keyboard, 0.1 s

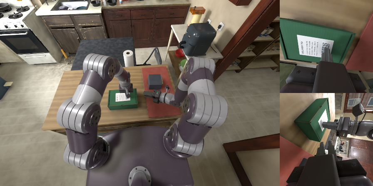R 42 648 398, -82 37 43, -42 -91 -3, 14. L -97 711 423, 0 100 0, 100 0 8, 0. Base. Head -6 58. Camera 1713, 0 85 53, 100 0 0

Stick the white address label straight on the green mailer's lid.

L> d1 f6
